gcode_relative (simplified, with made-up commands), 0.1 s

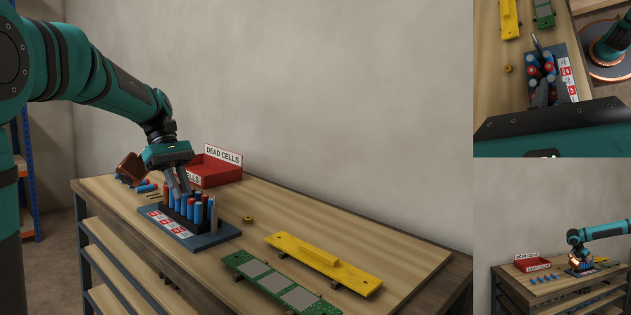R 525 -62 90, -39 -49 -78, -78 62 0, 17. Base. Camera -169 -297 377, 95 16 -26, 18 -98 5

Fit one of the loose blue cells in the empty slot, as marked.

G91 G1 X0.0 Y-0.4 Z-0.1 A0.0 B0.0 C0.0 S26.7
